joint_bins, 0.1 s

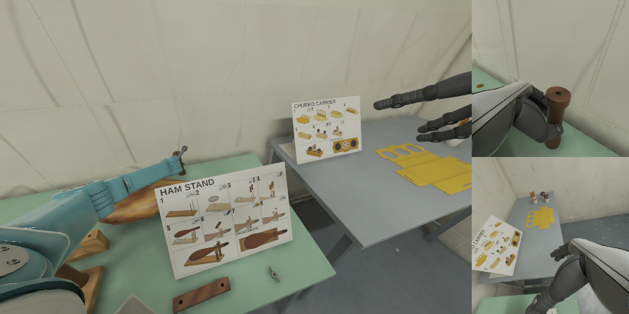R joints 119 34 -73 107 -102 104 -22, 523 -118 496, 50 55 -67, 36 -83 -42, 96, tips 15 -12 123, 21 106 124, 4 106 125. L joints 46 51 -50 61 6 -53 144, 608 595 77, 70 8 -71, 11 -99 0, 25, tips 15 -26 124, 21 -66 125, 4 -66 125. Torso joints 307. Base. Head 26 37. Camera 147 38 616, 72 35 -60, 43 -90 0

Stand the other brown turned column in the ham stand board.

128 128 128 128 128 128 128 255 128 128 128 128 128 128 128 128 128 128 132 130 135 131 124 125 28 128 128 128 128 128 128 128 128 128 128 128 128 128 128 128
